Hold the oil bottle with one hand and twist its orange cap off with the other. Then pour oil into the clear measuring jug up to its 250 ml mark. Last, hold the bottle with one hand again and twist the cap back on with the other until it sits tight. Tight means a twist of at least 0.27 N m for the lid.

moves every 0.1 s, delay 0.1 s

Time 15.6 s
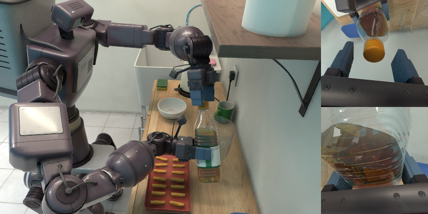C535 R543647398599504486489458410076e440632341 L537609414511590457562527573068e507589514

hold
hold
L500500501500500500460
L500500501500500500460
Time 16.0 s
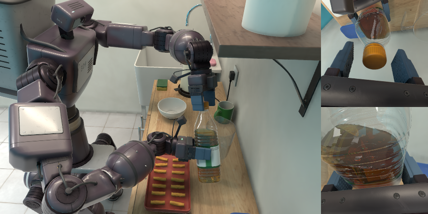C535 R543647398599504486489458410076e440632341 L537611413512590457562527573068e506589514

L500500500500500500460
hold
L499499500500500500460
L499499501500500500460
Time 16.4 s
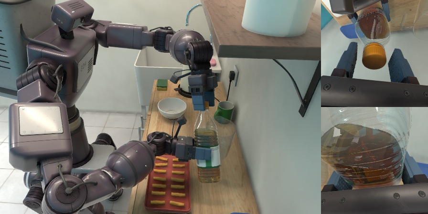C535 R543647398599504486489458410076e440632341 L538611413512590457562527573042e506589514

L500499501500500500464
hold
L500500500500497502500
L499499500498481509500
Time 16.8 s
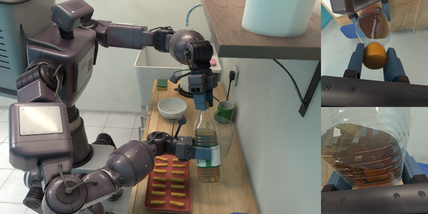C535 R543647398599504486489458410076e440632341 L538611413512590457562527573036e506589514

L499499500495463517500
L499499501493451523500
R500498500500503499500 L500500501493449524500e499508499
L500499500493449523500
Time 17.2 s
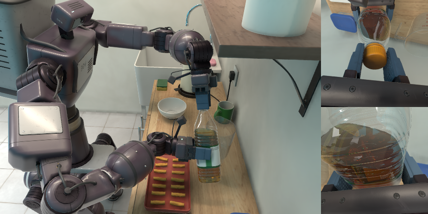C535 R543647398599504487490458410076e440631341 L537611413511590457522540589036e506590514

L500499499493450523500
L499499499493449522500
R499499501 L500500500493449522500
L500499500493449522500
